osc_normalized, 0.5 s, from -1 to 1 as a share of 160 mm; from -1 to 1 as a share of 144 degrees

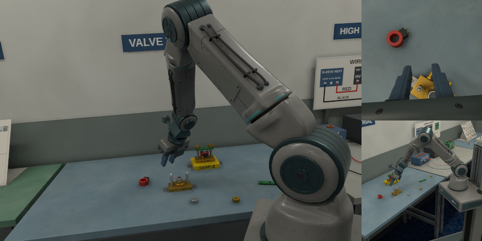R 540 -319 106, 48 -21 -85, -39 -92 1, 29. Base. Camera 74 470 489, 44 -87 -24, -90 -44 -6

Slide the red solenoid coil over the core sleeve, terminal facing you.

[0.202, 0.005, -0.039, 0.001, 0.035, 0.234, 0.46, 0.000, 0.000, 0.000]
